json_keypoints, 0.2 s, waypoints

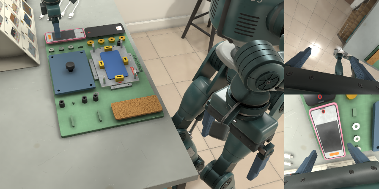R 443 -588 61, 0 -1 -100, 32 95 -1, 86. L 488 343 319, 0 0 -100, 0 -100 0, 110. Base. Camera 864 553 842, -44 -57 -70, -81 58 3
{"right": {"points": [442.9, -586.6, 181.5, 425.7, -638.5, 62.2, 459.4, -538.0, 60.8]}, "left": {"points": [488.4, 343.4, 439.0, 488.5, 278.4, 319.0, 488.4, 408.4, 319.0]}, "base": [0.0, 0.0, 0.000]}

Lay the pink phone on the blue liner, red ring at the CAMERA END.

{"right": {"points": [442.1, -585.1, 159.5, 425.4, -637.2, 40.2, 458.4, -536.4, 38.8]}, "left": {"points": [488.5, 343.3, 438.9, 488.5, 278.3, 318.9, 488.5, 408.3, 318.9]}, "base": [0.0, 0.1, 0.000]}
